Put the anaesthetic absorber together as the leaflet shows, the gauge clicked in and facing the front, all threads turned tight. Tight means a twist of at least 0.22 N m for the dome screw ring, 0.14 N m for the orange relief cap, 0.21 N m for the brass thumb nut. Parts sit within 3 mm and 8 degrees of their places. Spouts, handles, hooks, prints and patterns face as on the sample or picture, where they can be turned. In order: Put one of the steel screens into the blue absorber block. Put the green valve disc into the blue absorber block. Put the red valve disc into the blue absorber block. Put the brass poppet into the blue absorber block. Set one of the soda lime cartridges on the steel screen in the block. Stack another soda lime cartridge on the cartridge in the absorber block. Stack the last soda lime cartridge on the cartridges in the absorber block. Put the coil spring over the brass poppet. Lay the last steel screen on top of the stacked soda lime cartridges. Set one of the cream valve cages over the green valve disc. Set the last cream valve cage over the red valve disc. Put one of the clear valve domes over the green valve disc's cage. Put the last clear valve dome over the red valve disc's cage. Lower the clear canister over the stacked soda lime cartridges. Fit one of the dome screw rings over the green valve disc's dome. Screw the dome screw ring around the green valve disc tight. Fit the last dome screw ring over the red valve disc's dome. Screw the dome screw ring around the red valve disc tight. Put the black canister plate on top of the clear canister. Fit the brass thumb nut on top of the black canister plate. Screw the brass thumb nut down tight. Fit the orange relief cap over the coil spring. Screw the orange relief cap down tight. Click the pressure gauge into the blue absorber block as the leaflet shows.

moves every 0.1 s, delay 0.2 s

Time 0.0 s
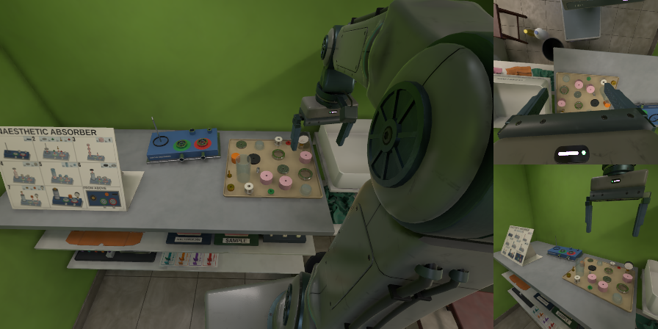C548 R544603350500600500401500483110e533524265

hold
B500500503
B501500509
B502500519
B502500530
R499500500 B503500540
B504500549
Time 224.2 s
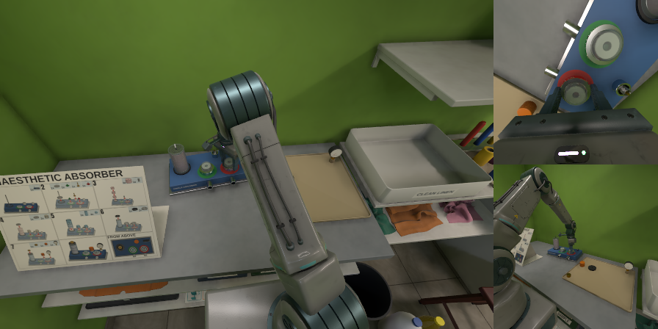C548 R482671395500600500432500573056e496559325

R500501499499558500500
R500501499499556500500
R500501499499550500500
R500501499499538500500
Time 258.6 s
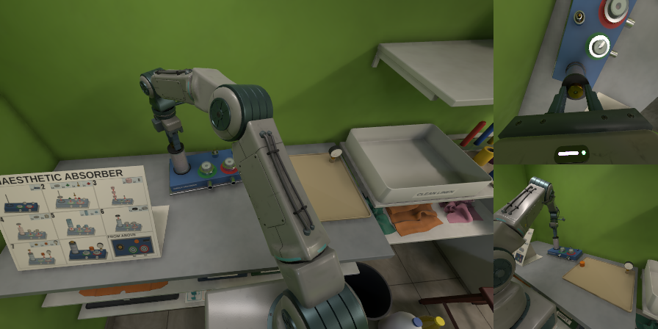C548 R435643392500600499572500430036e497566332

R500500500500453500500
R500500500500467500500
R500500501500484500500
hold
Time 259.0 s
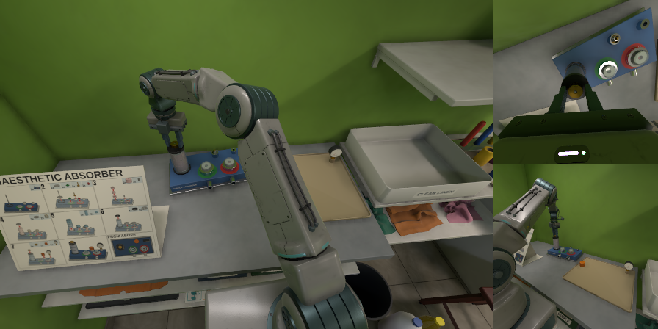C548 R435643392500600500600500497036e500567335

hold
hold
R501500499500500500465
hold
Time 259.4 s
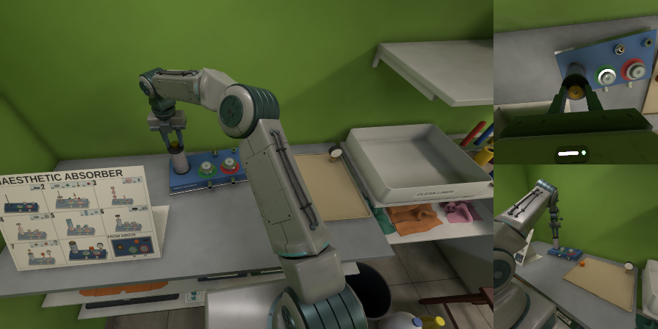C548 R435643392501600500599499511036e500568335

hold
hold
R500500500500508500500
R500500500500523500500
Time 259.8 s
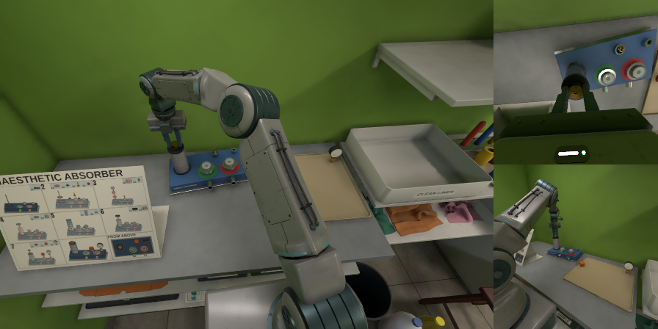C548 R435643392500600500599500511027e500568335

R500500500500538500500
R500500500500548500500
R500500500500553500500
R500500500500555500500
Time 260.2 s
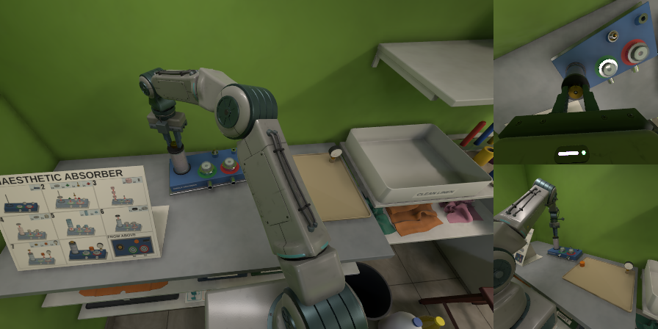C548 R435643392500600500597500474027e499567334

R500500500500555500500
R500500500500555500500
R500500500499555500500
R500500500499555500500
